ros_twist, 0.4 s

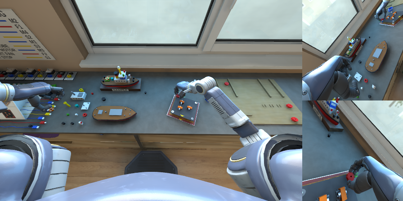R 515 -187 54, 0 0 -100, 91 41 0, 23, tips 14 28 124, 24 66 125, 6 66 125, -10 41 58, -21 41 52. L 344 420 232, 0 -1 -100, -88 48 0, 21, tips 17 -22 107, 17 -72 108, 6 -43 74, -10 -40 66, -21 -39 60. Base. Head 0 57. Camera 102 0 632, 54 0 -84, 0 -100 0

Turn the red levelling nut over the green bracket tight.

right_twist: {linear: {x: 0.002, y: -0.001, z: 0.001}, angular: {x: 0.01, y: -0.01, z: -2.01}}
right_gripper: {position: 0.008}
right_thumb: {thumb_x: 0.002, thumb_y: -0.004, thumb_z: 0.001}
right_index: {index_x: 0.001, index_y: 0.004, index_z: 0.002}
right_middle: {middle_x: 0.000, middle_y: 0.003, middle_z: 0.000}
right_ring: {ring_x: -0.002, ring_y: 0.004, ring_z: -0.004}
right_little: {little_x: 0.000, little_y: 0.000, little_z: -0.002}
left_twist: {linear: {x: 0.000, y: 0.001, z: -0.001}, angular: {x: 0.00, y: 0.00, z: 0.00}}
left_gripper: {position: 0.021}
left_thumb: {thumb_x: 0.000, thumb_y: 0.000, thumb_z: 0.000}
left_index: {index_x: 0.000, index_y: 0.000, index_z: 0.000}
left_middle: {middle_x: 0.000, middle_y: 0.000, middle_z: 0.000}
left_ring: {ring_x: 0.000, ring_y: 0.000, ring_z: 0.000}
left_little: {little_x: 0.000, little_y: 0.000, little_z: 0.000}
cmd_vel: {linear: {x: 0.000, y: 0.000}, angular: {z: 0.000}}
head: {pan: 0.00, tilt: 0.00}
